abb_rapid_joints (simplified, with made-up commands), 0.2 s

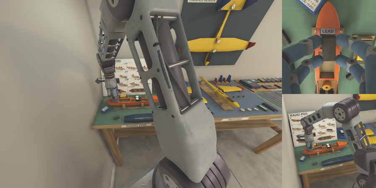R joints -5 27 103 0 50 29, 832 48 957, 0 0 -100, 92 -40 0, 19, tips 18 -18 145, 18 17 145, -18 18 145, -18 -17 145. Torso joints 383. Base. Head -30 38. Camera 296 146 1368, 68 -40 -61, -51 -86 0
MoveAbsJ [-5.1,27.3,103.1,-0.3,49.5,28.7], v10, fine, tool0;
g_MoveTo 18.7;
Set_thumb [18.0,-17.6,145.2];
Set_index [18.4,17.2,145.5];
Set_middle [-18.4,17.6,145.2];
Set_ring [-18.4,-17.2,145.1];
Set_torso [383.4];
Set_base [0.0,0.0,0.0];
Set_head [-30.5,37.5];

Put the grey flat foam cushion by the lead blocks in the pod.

MoveAbsJ [-5.1,27.3,103.9,-0.3,48.8,32.0], v30, fine, tool0;
g_MoveTo 3.8;
Set_thumb [18.0,-16.0,144.6];
Set_index [18.4,14.8,145.0];
Set_middle [-18.4,14.5,144.7];
Set_ring [-18.4,-14.5,144.2];
Set_base [0.0,0.1,0.0];
